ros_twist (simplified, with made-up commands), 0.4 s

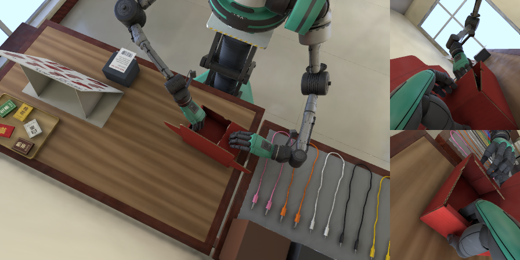R 475 -13 33, 17 -6 -98, 13 99 -3, 3, tips 16 39 122, 22 57 124, 4 58 124, -12 58 121, -28 58 109. L 495 190 83, 13 -66 -74, 5 75 -66, 73, tips 15 0 124, 21 -89 125, 4 -87 126, -13 -85 121, -28 -84 109. Base. Camera 822 120 975, -32 -11 -94, -42 91 3

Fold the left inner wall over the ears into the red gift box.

right_twist: {linear: {x: 0.000, y: 0.000, z: 0.000}, angular: {x: 0.00, y: 0.00, z: 0.00}}
right_gripper: {position: 0.000}
right_thumb: {thumb_x: 0.000, thumb_y: 0.000, thumb_z: 0.000}
right_index: {index_x: 0.000, index_y: 0.000, index_z: 0.000}
right_middle: {middle_x: 0.000, middle_y: 0.000, middle_z: 0.000}
right_ring: {ring_x: 0.000, ring_y: 0.000, ring_z: 0.000}
right_little: {little_x: 0.000, little_y: 0.000, little_z: 0.000}
left_twist: {linear: {x: 0.007, y: 0.004, z: -0.029}, angular: {x: 0.34, y: -0.02, z: -0.02}}
left_gripper: {position: 0.061}
left_thumb: {thumb_x: 0.000, thumb_y: -0.022, thumb_z: 0.000}
left_index: {index_x: 0.000, index_y: 0.004, index_z: 0.000}
left_middle: {middle_x: 0.000, middle_y: 0.000, middle_z: -0.002}
left_ring: {ring_x: 0.000, ring_y: 0.003, ring_z: 0.000}
left_little: {little_x: 0.000, little_y: -0.002, little_z: 0.000}
cmd_vel: {linear: {x: 0.000, y: 0.000}, angular: {z: 0.000}}
